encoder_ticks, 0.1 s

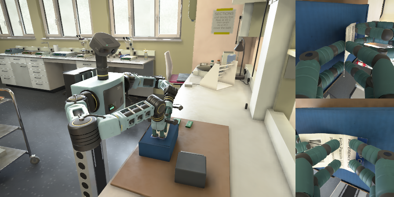R joints 95 49 -89 115 -72 68 -29, 414 -53 111, -3 46 -89, 6 -88 -46, 13, tips 19 -15 131, 19 14 131, -19 14 131, -19 -14 131. L joints 65 60 -69 125 -72 47 -35, 399 26 120, 5 -83 -56, 3 -56 83, 0, tips 18 7 130, 19 -5 131, -19 -7 130, -19 5 131. Torso joints 684. Base. Camera 664 -819 608, -36 86 -36, 92 38 -1
3129,2602,1032,3359,1229,2822,1714,13,19,-15,131,19,14,131,-19,14,131,-19,-14,131,2789,2736,1267,3475,1228,2577,1653,0,18,7,130,19,-5,131,-19,-7,130,-19,5,131,684,0,0,2048

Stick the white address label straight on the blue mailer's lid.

3118,2597,1024,3359,1214,2808,1717,13,19,-15,131,19,15,131,-19,15,131,-19,-15,131,2789,2736,1267,3474,1229,2578,1651,0,18,0,127,19,5,126,-19,3,125,-19,-8,125,684,0,0,2048
